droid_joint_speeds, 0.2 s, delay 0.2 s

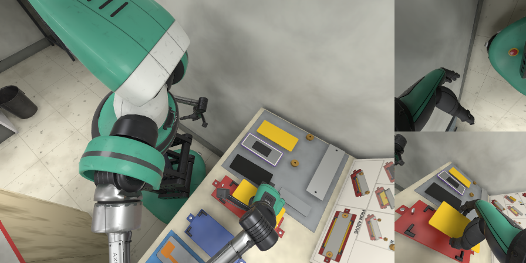R joints 41 75 -28 127 92 -66 -16, 424 -201 933, 1 0 -100, 53 85 1, 67, tips 15 6 124, 23 89 125, 6 88 125, -10 42 56, -22 42 51. L joints -34 9 5 121 -7 -98 24, 96 308 605, -80 -2 -60, -51 -51 69, 96, tips 15 12 123, 21 -106 124, 4 -106 125, -13 -107 122, -28 -104 102. Torso joints 212. Base. Camera 275 -340 1574, -10 50 -86, 99 13 -4

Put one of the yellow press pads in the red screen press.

[-0.02, 0.05, 0.01, 0.03, 0.03, 0.04, 0.00, 0.46, 0.000, 0.000, 0.000, 0.000, 0.000, 0.000, 0.000, 0.000, 0.000, 0.000, 0.000, 0.000, 0.000, 0.000, 0.000, 0.00, 0.00, 0.00, 0.00, 0.00, 0.00, 0.00, 0.00, 0.000, 0.000, 0.000, 0.000, 0.000, 0.000, 0.000, 0.000, 0.000, 0.000, 0.000, 0.000, 0.000, 0.000, 0.000, 0.000, 0.000, 0.000, 0.00]
